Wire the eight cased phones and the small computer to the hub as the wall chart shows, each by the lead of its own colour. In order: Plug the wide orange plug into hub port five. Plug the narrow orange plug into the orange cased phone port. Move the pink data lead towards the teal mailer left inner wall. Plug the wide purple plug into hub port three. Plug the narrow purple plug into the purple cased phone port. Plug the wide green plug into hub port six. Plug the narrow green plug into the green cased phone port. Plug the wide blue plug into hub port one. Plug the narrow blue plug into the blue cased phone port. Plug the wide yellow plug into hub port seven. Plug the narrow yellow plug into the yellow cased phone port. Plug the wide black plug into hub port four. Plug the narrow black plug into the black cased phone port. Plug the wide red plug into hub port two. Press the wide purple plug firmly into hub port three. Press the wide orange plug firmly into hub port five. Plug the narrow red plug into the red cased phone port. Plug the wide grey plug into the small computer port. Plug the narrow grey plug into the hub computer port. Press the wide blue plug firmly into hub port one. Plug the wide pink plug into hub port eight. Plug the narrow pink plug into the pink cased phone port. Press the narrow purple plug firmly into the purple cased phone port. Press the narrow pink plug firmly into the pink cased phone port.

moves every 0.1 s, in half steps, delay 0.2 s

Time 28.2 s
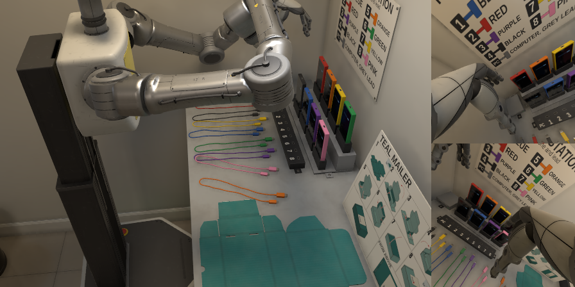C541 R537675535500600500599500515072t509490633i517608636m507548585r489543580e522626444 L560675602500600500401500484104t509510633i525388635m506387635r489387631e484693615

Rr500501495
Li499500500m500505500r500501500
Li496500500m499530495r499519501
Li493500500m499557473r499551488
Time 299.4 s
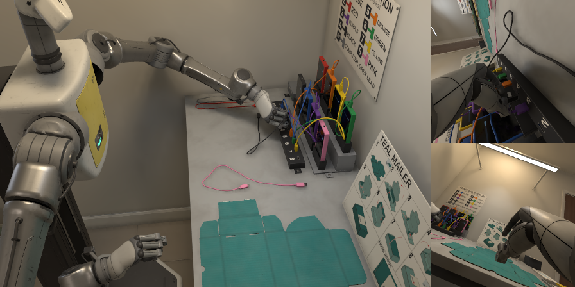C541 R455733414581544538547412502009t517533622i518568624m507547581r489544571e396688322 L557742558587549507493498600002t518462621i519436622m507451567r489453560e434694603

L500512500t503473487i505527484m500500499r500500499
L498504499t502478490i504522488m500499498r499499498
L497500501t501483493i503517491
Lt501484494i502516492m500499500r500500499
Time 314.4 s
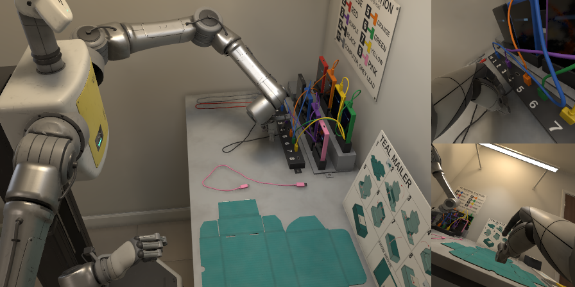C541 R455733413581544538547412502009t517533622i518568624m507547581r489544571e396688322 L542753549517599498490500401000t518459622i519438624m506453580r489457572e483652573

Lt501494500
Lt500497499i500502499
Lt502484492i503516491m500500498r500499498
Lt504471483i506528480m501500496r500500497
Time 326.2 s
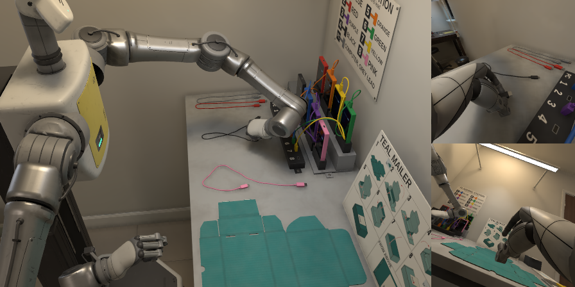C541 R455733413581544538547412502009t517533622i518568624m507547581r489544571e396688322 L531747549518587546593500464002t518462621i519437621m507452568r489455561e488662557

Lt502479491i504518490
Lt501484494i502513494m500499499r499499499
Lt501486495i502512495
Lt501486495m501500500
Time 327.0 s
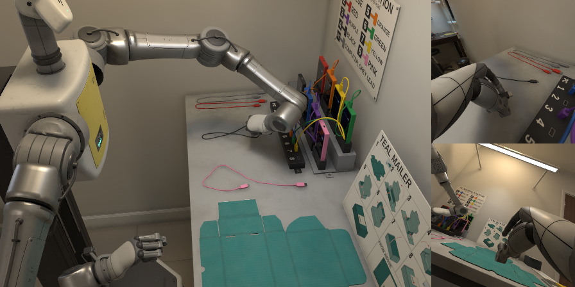C541 R455733413581544538547412502009t517533622i518568624m507547581r489544571e396688322 L531746549518587547593500464003t518463621i519436622m507451567r488453559e488662557

Lt501486495
L496496503495496497500t501485494
L496492505486490496500t501485494
L496486509475482493500t501485494
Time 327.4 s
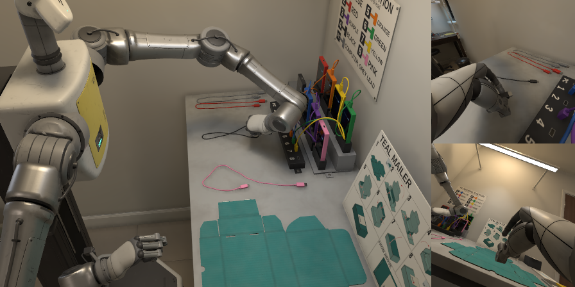C541 R455733413581544538547412502009t517533622i518568624m507547581r489544571e396688322 L531746549518587546594500465003t517463622i519436622m507451567r489453560e488662557

L499478513465474490500t501485494
L501470516458468487500t501484493i503514493m500500501
L507466519455464483500t501484493
L511468518454462481500t502480491i504517490
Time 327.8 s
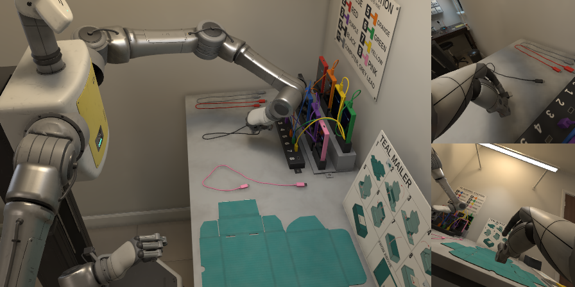C541 R455733413581544539547412502009t517533622i518568624m507547581r489544571e396688322 L531742551518594528598487484003t518463622i519436622m507451567r489453560e483659570

L516472518453464478500t502477489i503520488
L518478517454464476500t503474487i505523486
L523482517454464476500t503470485i505525484
L525486516454462476500t504468483i506528481
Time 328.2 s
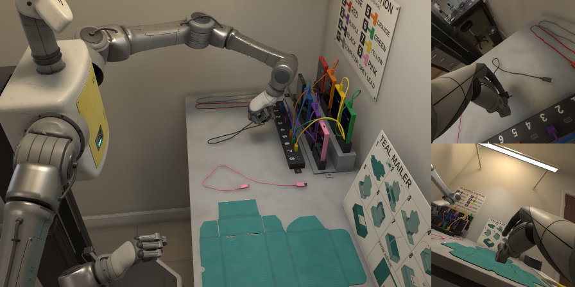C541 R455733413581544539547412502009t517533622i518568624m507547581r489544571e396688322 L534737553526596505596473512002t518463621i519437621m507451568r489453560e476658583

L526492514456462475500t504468483
L527496513457462473500t504467483i506529481
L528500511458462472500t504467483
L529504509458462472500t504467483
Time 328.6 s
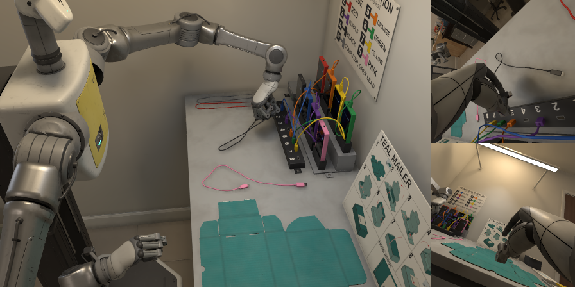C541 R455733413581544538547412502009t517533622i518568624m507547581r489544571e396688322 L541734555543589486582468547002t518462621i519437621m507451568r489453560e465663594

L529508509458460472500t504467482i507529480
L528512506460460472500t504467482
L529516505460458472500t504468482
L528520502462456473500t504467482i507530480
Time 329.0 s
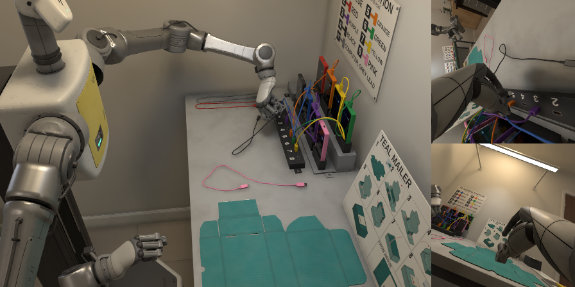C541 R455733414581544538547412502009t517533622i518568624m507547581r489544571e396688322 L549735557567571477555474579001t518461621i519436622m507451568r489453560e451676602

L525524498463456476500t504467482
L521526499464458477500t504467482
L516528499469460481500t504467482
L512524499475464486500t504467482
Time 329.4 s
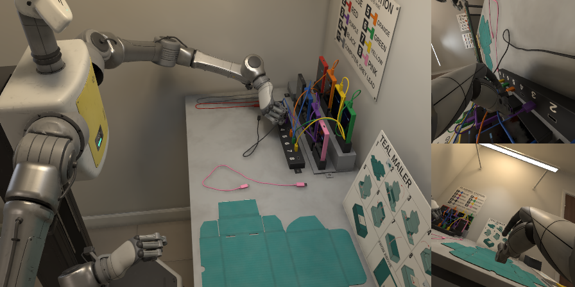C541 R455733414581544538547412502009t517533622i518568624m507547581r489544571e396688322 L555738557581555482529489595001t518461621i519436622m507451568r489453560e442688602

L509516500481472489500t504467482
L504512500488484492500t504467482
L502514501495492496500t504467483
L500516500t504467483
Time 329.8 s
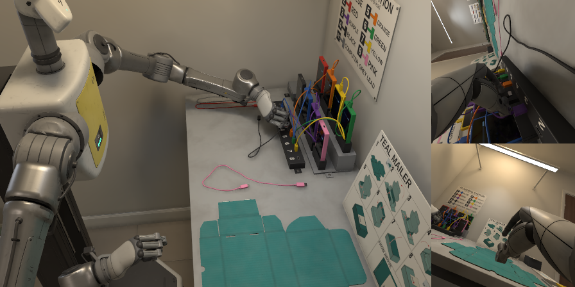C541 R455733413581544538547412502009t517533622i518568624m507547581r489544571e396688322 L558742558589546493506503600001t518461621i519436622m507451568r489453560e434702597

Lt504467482
Lt504467482i507531479
Lt504467482
Lt504468482
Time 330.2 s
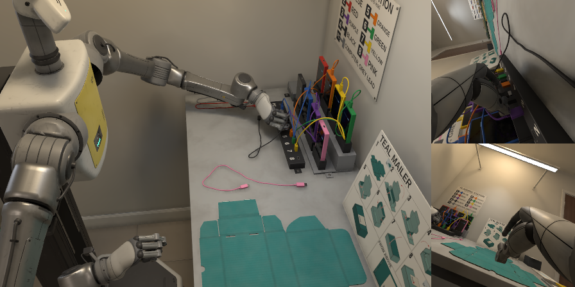C541 R455733413581544538547412502009t517533622i518568624m507547581r489544571e396688322 L558744557589545495503504600001t518460621i519435622m507451568r489453560e433705595

L505506504t504468482
L507510508499498502500t504468482
L509512509501496503500t504468482
Lt504468482
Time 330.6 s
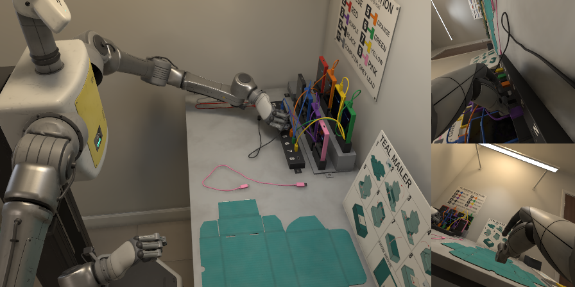C541 R455733413581544538547412502009t517533622i518568624m507547581r489544571e396688322 L558744558589545496502504600000t518460621i519435622m507451568r489453560e433705595

Lt504469482
Lt504469482
Lt504469482
L504510506t504469482
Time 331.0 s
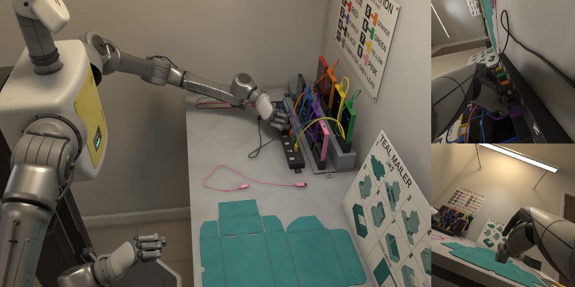C541 R455733413581544538547412502009t517533622i518568624m507547581r489544571e396688322 L558744558589545499500502600000t518459621i519434622m507451568r489453560e433705595

L496508505t504469482
L490504502t504469482
L485500500t504469482
L486496498t504469482
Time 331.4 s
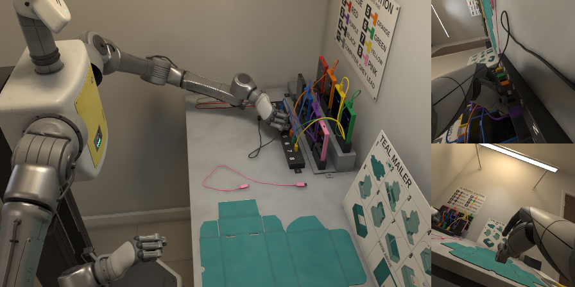C541 R455733413581544538547412502009t517533622i518568624m507547581r489544571e396688322 L557745558589546498500503600000t518459621i519434622m507451568r489453560e432705596

Lt503473485i506529482m500500499
Lt502478489i505525487m500499498r500499498
Lt502483492i504520490
Lt501486494i503517493r500500499
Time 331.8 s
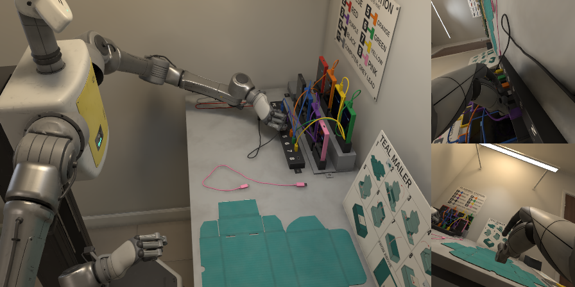C541 R455733414581544538547412502009t517533622i518568624m507547581r489544571e396688322 L556744558589546497501503600001t518460621i519435622m507451567r489453560e430705597

Lt501485494
Lt501485494i503516493m500501501r500500501
L498496499t502484494
Lt502484493
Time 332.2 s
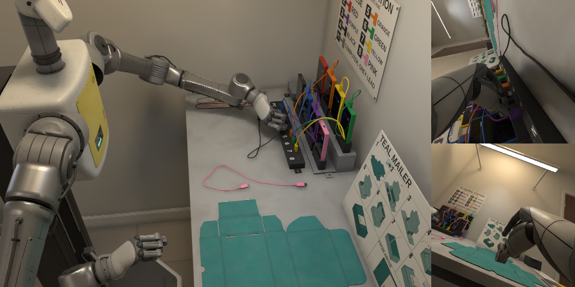C541 R455733414581544538547412502009t517533622i518568624m507547581r489544571e396688322 L556744558589546497501503600003t518462622i519436623m507451566r489453559e430705597

Lt501484493r500501501
Lt501484493i503516492
Lt501484493
L498498499501500498500t501484493m500500501
L501500498507496490500t501484494
L504504495512494484500t501484494
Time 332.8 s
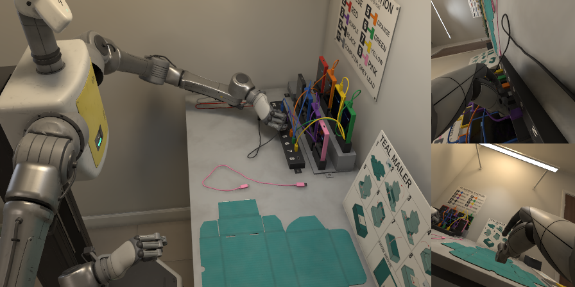C541 R455733413581544538547412502009t517533622i518568624m507547581r489544571e396688322 L556744558589545497501503600002t518462622i519436623m507451567r489454560e430705597

L506506496516492481500t501484494
L506504496516492481500t501484493
L503502499510494487500t501483493
Lt501484493
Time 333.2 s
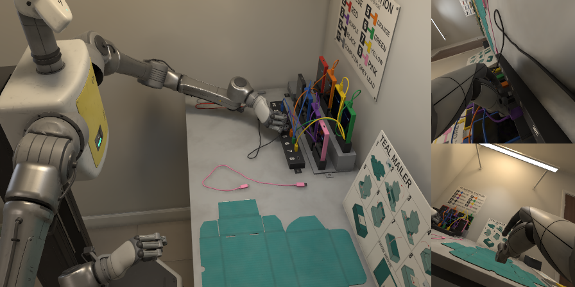C541 R455733413581544538547412502009t517533622i518568624m507547581r489544571e396688322 L557745557593537503498496600002t518462622i519436623m507451568r489454560e429709594

Lt501484493
Lt501484493
L498500499t501484494
L496500498501502494500t501484494
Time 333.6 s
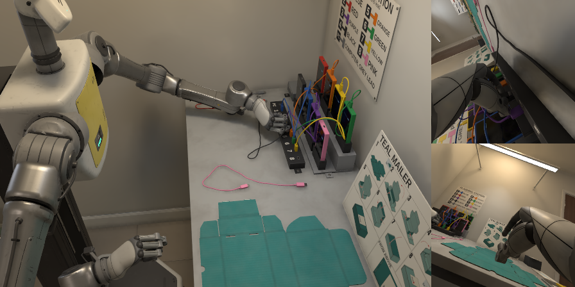C541 R455733413581544538547412502009t517533622i518568624m507547581r489544571e396688322 L558745557595531507495492600002t518462622i519436623m507451568r489454560e427711592

L494502499501504487500t501484494
L493506501t501483493
L497508501498500495500t501483493
Lt501483493
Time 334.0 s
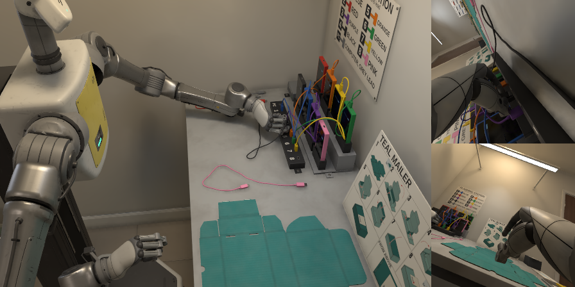C541 R455733413581544538547412502009t517533622i518568624m507547581r489544571e396688322 L557746557596526506496491600002t518462622i519436623m507451568r489454560e426715589

Lt502482492i504518491
L497502501t502478491i504521489
Lt503475488i505524486
L499502502499500502500t503470485i506528482
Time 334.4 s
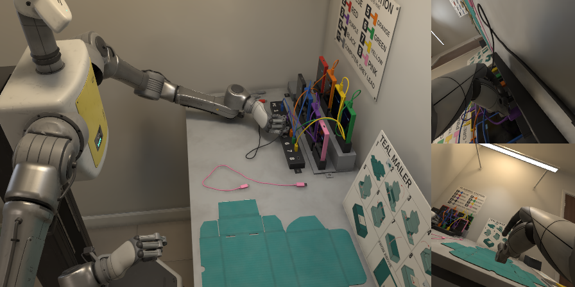C541 R455733413581544538547412502009t517533622i518568624m507547581r489544571e396688322 L558746557597525506496492600002t518462622i519436623m507451568r489454560e425716588

L501500503494498508500t504467482i506530479
L501500503490496513500t505465481i507531478
L503502504487494514500t505465481
L501504503487494514500t505465480
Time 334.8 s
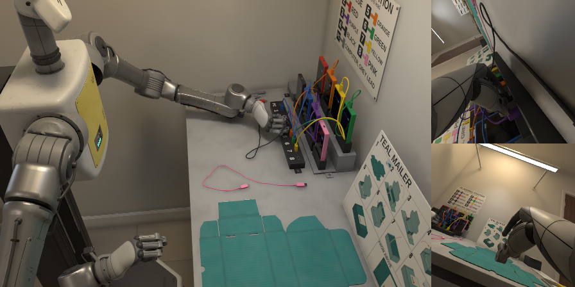C541 R455733413581544538547412502009t517533622i518568624m507547581r489544571e396688322 L558746557596529506495495600002t518462622i519437622m507451568r489454560e426716588

L501508503490494511500t504465480
L501510503493496506500t504465480
L501514503496498505500t504465480
L501516503497500505500t504465480
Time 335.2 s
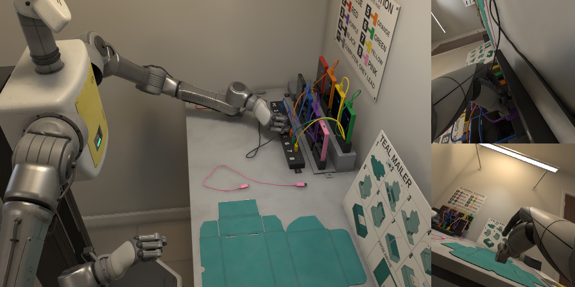C541 R455733413581544538547412502009t517533622i518568624m507547581r489544571e396688322 L558746558593537508491502600002t518462622i519436622m507451568r489454560e427713591

Lt504465480
Lt504465480
Lt504465480
Lt504465480
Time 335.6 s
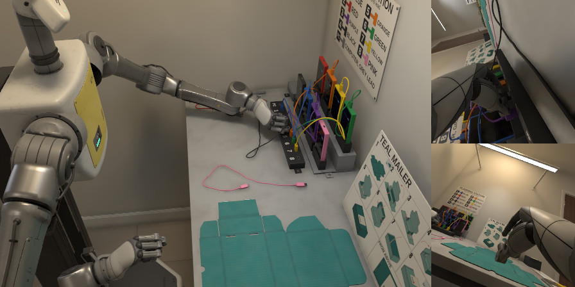C541 R455733413581544538547412502009t517533622i518568624m507547581r489544571e396688322 L558746558592538508490503599002t518462622i519436622m507451568r489454560e428712591

Lt504465480
L504510502t504465480
L504506502t504465480
L505504503t504465480
L510504502t504465480
L510506502t504465480
L508508502t504465480
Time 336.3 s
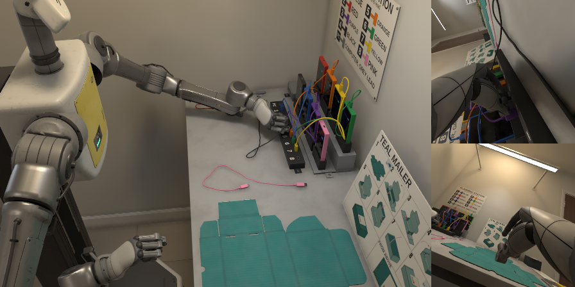C541 R455733413581544538547412502009t517533622i518568624m507547581r489544571e396688322 L558746558592539508490503599002t518462622i519436622m507451568r489454560e428712592

L507512503t504465480
L507516503t504465480
Lt504465480
Lt504465480
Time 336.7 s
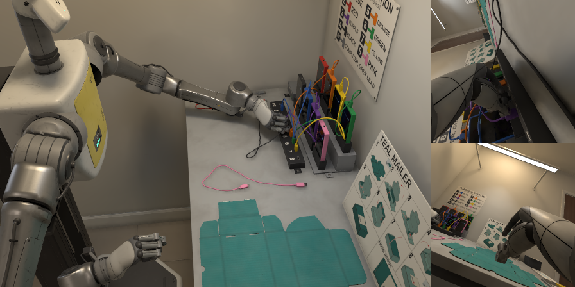C541 R455733413581544538547412502009t517533622i518568624m507547581r489544571e396688322 L558746558592538508490503599002t518462622i519436622m507451568r489454560e428712591

Lt504465480
Lt504465480
L508516502499500502500t504465480
L506510501499496502500t504465480
L504506500499490502500t504465480
L504504500497484501500t504465480
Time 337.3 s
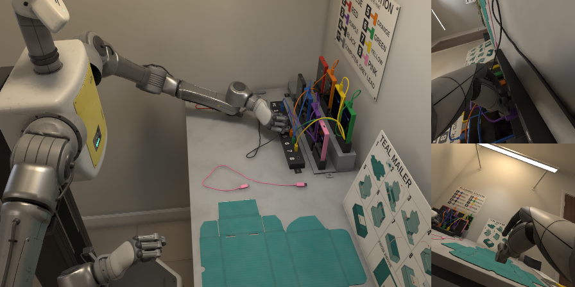C541 R455733413581544538547412502009t517533622i518568624m507547581r489544571e396688322 L558746558592538509489503599002t518462622i519437622m507451568r489454560e428712591

L504502500498480499500t504465480
L506504501501482498500t505465480
L506508501501488498500t505465480
L507512499501492498500t504465480
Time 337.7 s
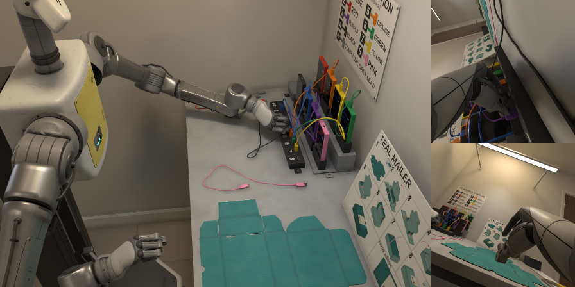C541 R455733413581544538547412502009t517533622i518568624m507547581r489544571e396688322 L558746558590539518479503598002t518462622i519437622m507451568r489454560e427712592

L507514499501492498500t504465480
L506518501t504465480
L508520502t504465480
L508520502501496503500t504465480
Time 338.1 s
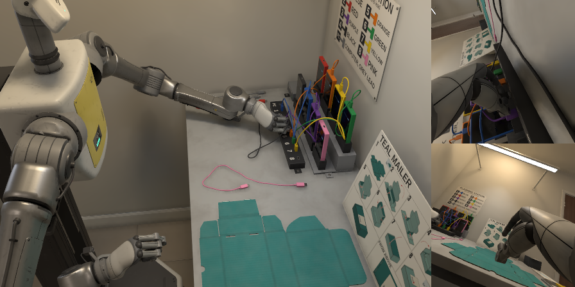C541 R455733413581544538547412502009t517533622i518568624m507547581r489544571e396688322 L558746558590537521476504597002t518462622i519437622m507451568r489454560e426714590

Lt504465480
Lt504465480
Lt504465480
Lt504465480
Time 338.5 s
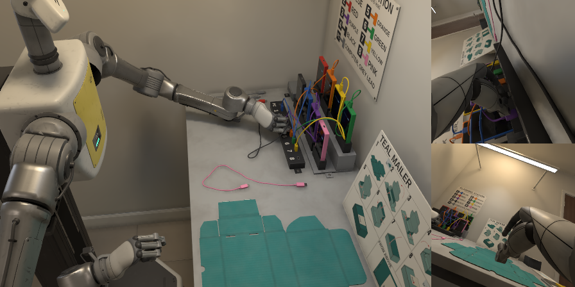C541 R454733413581544538547412502009t517533622i518568624m507547581r489544571e396688322 L558746558590537522475504597002t518462622i519437622m507451568r489454560e426714590

Lt504465480
Lt504465480
Lt504465480
Lt504465480
Lt504465480
Lt504465480
Lt504465480
Lt504465480
Lt504465480
Lt504465480
Lt504465480
Lt504465480
Lt504465480
Lt504465480
Lt504465480
Lt504465480
Lt504465480
Lt504465480
Lt504465480
Lt504465480
Lt504465480
Lt504465480
Lt504465480
Lt504465480
Lt504465480
Lt504465480
Lt504465480
Lt504465480
Lt504465480
Lt504465480
Lt504465480
Lt504465480
Lt504465480
Lt504465480
Lt504465480
L506514501502500501500t504465480
L502506501502506501500t504465480
L502502501503510499500t504465480
L502500501504512495500t504465480
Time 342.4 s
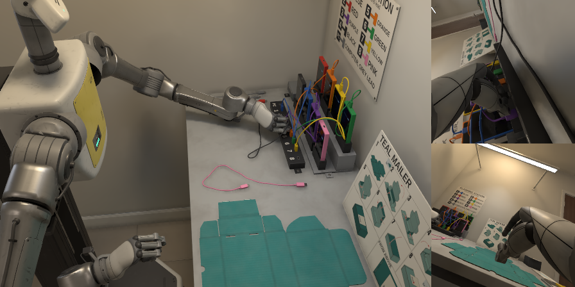C541 R454733413581544538547412502009t517533622i518568624m507547581r489544571e396688322 L558746558591537521476504597002t518462622i519437622m507451568r489454560e426714590

L503500499503510495500t504465480
L504502500t504465480
Lt504465481
L503506499t504465481
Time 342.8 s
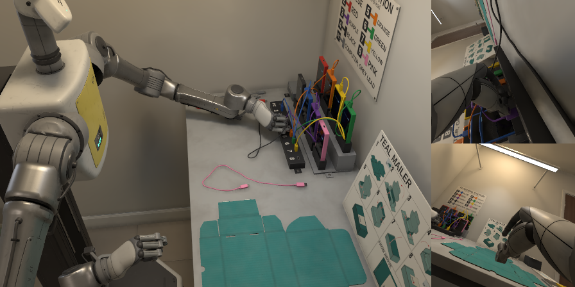C541 R455733413581544538547412502009t517533622i518568624m507547581r489544571e396688322 L558746558593534513485503599001t518462622i519437622m507451568r489454560e426715589

L503510499t504465481
L503512499t504465481
L503512499t504465481
Lt504465481
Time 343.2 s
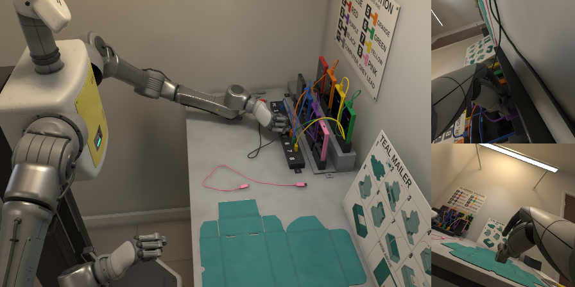C541 R455733413581544538547412502009t517533622i518568624m507547581r489544571e396688322 L558746558593534513484503599001t518462622i519437622m507451568r489454560e426716588

Lt504465481
Lt504465481
Lt504465481
Lt504465481
Lt504465481
Lt504465481
Lt504465481
Lt504465481
Lt504465481
Lt504465481
Lt504465481
Lt504465481
Lt504465481
Lt504465481
Lt504465481
Lt504465481
Lt504465481
Lt504465481
Lt504465481
Lt504465481
Lt504465481
Lt504465481
Lt504465481
Lt504465481
Lt504465481
Lt504465481
Lt504465481
Lt504465481
Lt504465481
Lt504465481
Lt504465481
Lt504465481
Lt504465481
Lt504465481
Lt504465481
Lt504465481
Lt504465481
Lt504465481
Lt504469484i506528483
L502510501502502501500t503474488i505523487m500500499r500499499
Lt502479491i504519491
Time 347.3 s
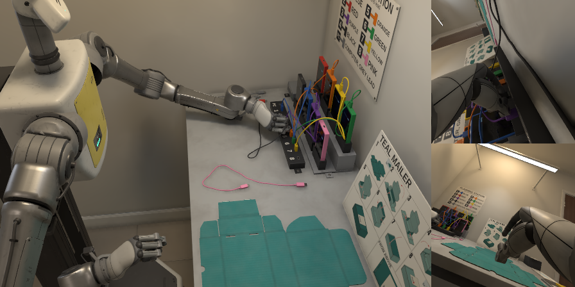C541 R455733413581544538547412502009t517533622i518568624m507547581r489544571e396688322 L558746558593534513485503599002t518462622i519437622m507451568r489454560e426716588

Lt502483493i503515493
L502510501500500500500t501485494i502513494
Lt501486495i502512495r500501501
Lt501486496i502511496m500500501
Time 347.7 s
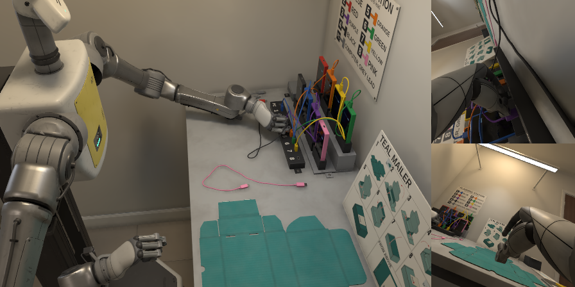C541 R455733413581544538547412502009t517533622i518568624m507547581r489544571e396688322 L558746558593534513486503599003t517463622i519437622m507451567r489453559e426715588

L504510502t501487496i502510496
Lt501488496
Lt501488496
Lt501488496i501509497
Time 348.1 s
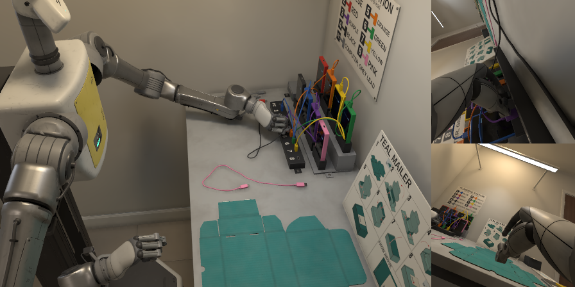C541 R455733413581544538547412502009t517533622i518568624m507547581r489544571e396688322 L558747558593534512486503599003t517463622i519437623m507451568r489454560e426716588

Lt501488496
hold
Lt501489496
Lt501489496
Lt501489496
Lt501489496
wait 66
L501506503500498500500
L501502503500496500500t502480493i503516492m500500501r500500501
L500502504t504469485i506526483m500500502
Lt505464480i507531478m500500501
L501506503t504465480
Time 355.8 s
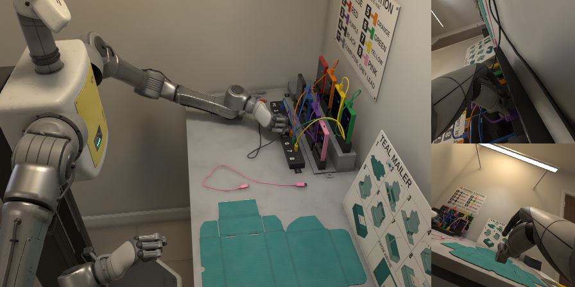C541 R455733413581544538547412502009t517533622i518568624m507547581r489544571e396688322 L558746558593534513485503599003t517463622i519437623m507451568r489454561e426715589

L501510503t504465480m500500499r500500499
L501512503t504465481
L501514503t504465481
L501518503t504465481m500500499
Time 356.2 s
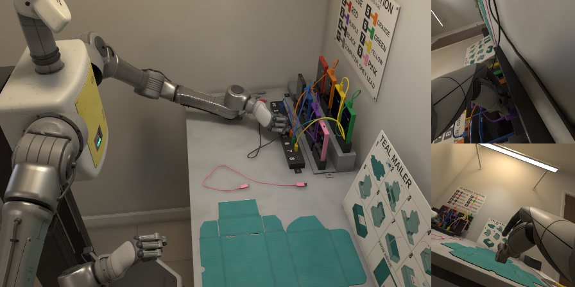C541 R455733413581544538547412502009t517533622i518568624m507547581r489544571e396688322 L558746558593534513485503599001t518462622i519437622m507451569r489454561e426716588

Lt504465480
L501518503t504465480
Lt504465480
Lt504465480
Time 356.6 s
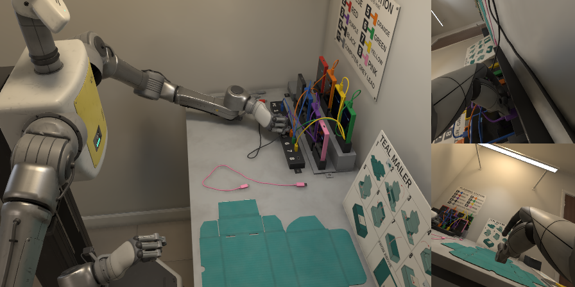C541 R455733413581544538547412502009t517533622i518568624m507547581r489544571e396688322 L558747558593534513485503599001t518462622i519437622m507451568r489454560e426716588

L501518503t504465480
Lt504465480
Lt504465480
Lt504465480
Lt504465480
Lt504465480
Lt504465480
Lt504465480
Lt504465480
Lt504465480
Lt504465480
Lt504465480
Lt504465480
Lt504465480
Lt504465480
Lt504465480
Lt504465480
Lt504465480
Lt504465480
Lt504465480
Lt504465480
Lt504465480
Lt504465480
Lt504465480
Lt504465480
Lt504465480
Lt504465480
Lt504465480
Lt504465480
Lt504465480
Lt504465480
Lt504465480
Lt504465480
Lt504465480
Lt504465480
Lt504465480
Lt504466481i507530479
L501512503496500503500t504470485i506527483
L498504504492504507500t503473487i505525485
L498502504490504507500t503474488i505523487
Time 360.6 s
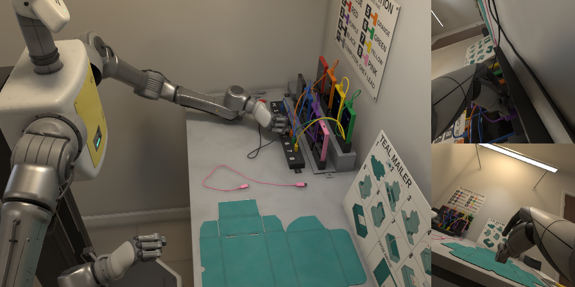C541 R455733413581544538547412502009t517533622i518568624m507547581r489544571e396688322 L558747558593534513485503599001t518462622i519437622m507451568r489454560e426716588

L500504504489502504500t503476489i505522488
L499508502493502501500t502476489i504521488
L499512502t502477490i504521489
L501514503500502500500t502477490i504520489
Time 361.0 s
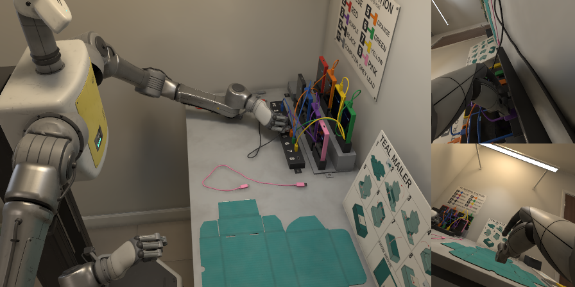C541 R455733413581544538547412502009t517533622i518568624m507547581r489544571e396688322 L558746558592538509487509599002t518462622i519437622m507451568r489454560e426715589

L501516503499504502500t503478490
L501518503499500502500t502478490
L501518503499494502500t502478491
Lt502478491i503520490
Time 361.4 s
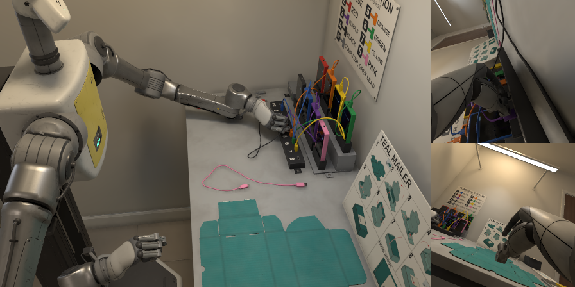C541 R455733413581544538547412502009t517533622i518568624m507547581r489544571e396688322 L558747558592538507489510599002t518462622i519437622m507451568r489454560e427715588

L501510503500500500500t502479491
Lt502479491
Lt502479491i502520489
Lt502479492
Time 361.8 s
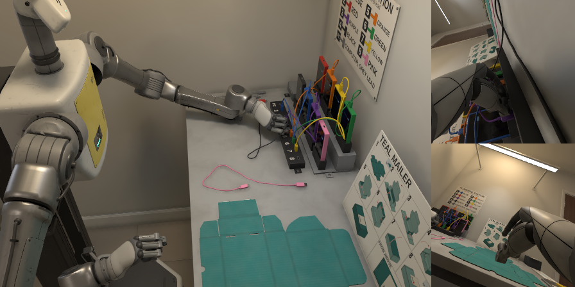C541 R455733413581544538547412502009t517533622i518568624m507547581r489544571e396688322 L558748558592538508487510599002t518462622i521436623m507451568r489454560e427716588

Lt502479492
Lt502479491
Lt502479491
Lt502479491
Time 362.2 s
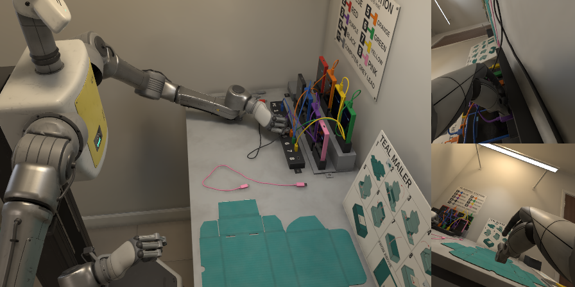C541 R455733413581544538547412502009t517533622i518568624m507547581r489544571e396688322 L558748558592538509487510599002t518462622i519436623m507451568r489454560e427716588

L501506503t502479491
L500502500t501485494i503514493m500501503r500501502
L498500499t500496498i501504498m500501506r501501506
Lt499504500i499496500m500501511r501503510
Lt499505500i498495500m500500510r500502509
Li499495501m500500506r500501508
L500496500t499504501r500500505
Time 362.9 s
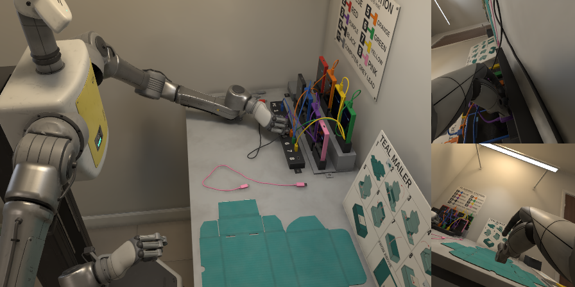C541 R455733413581544538547412502009t517533622i518568624m507547581r489544571e396688322 L558749558592538509487510599005t517465622i518433623m507453578r489457569e426716588

L500490500t499503501i499497501m500500501r500500501
L500484500502502501500
L503476499505502503500r500500498
L503472499508504506500i500501500
